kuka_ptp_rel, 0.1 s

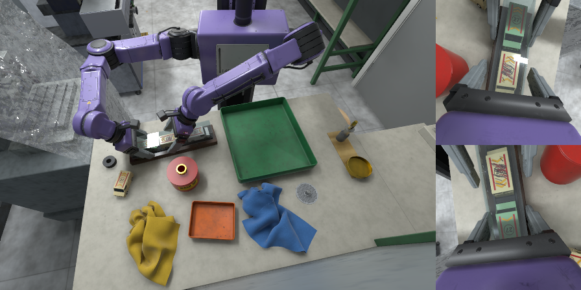R joints 106 75 76 94 88 111 -124, 464 -341 41, -15 48 -87, 96 29 0, 72. L joints 126 -14 62 81 124 34 -5, 438 -262 51, 18 -57 -80, -95 -30 0, 88. Torso joints 588. Base. Camera 822 -57 683, -50 -4 -87, -3 100 -2

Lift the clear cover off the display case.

R: GRIP(72.0)
